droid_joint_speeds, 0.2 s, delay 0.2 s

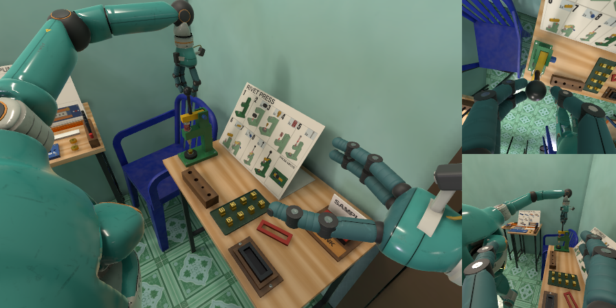R joints 52 38 12 100 -52 92 -128, 400 -148 453, -22 97 -7, 97 23 3, 126, tips 0 -75 146, 12 74 147, -12 74 147. L joints 111 87 -96 75 109 -93 113, 486 480 313, -3 0 -100, 24 -97 -1, 36, tips 0 27 146, 12 -26 146, -12 -26 146. Torso joints 469. Base. Camera 191 -274 670, 41 65 -63, 85 -53 0

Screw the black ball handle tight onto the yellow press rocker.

[0.00, 0.00, 0.00, 0.00, 0.00, 0.00, 0.00, 0.00, 0.000, 0.000, 0.000, 0.000, 0.000, 0.000, 0.000, 0.000, 0.000, 0.00, 0.00, 0.00, 0.00, 0.00, 0.00, 0.00, 0.78, 0.000, -0.015, -0.010, 0.000, 0.005, -0.005, 0.000, 0.003, -0.005, 0.000, 0.000, 0.000, 0.00]
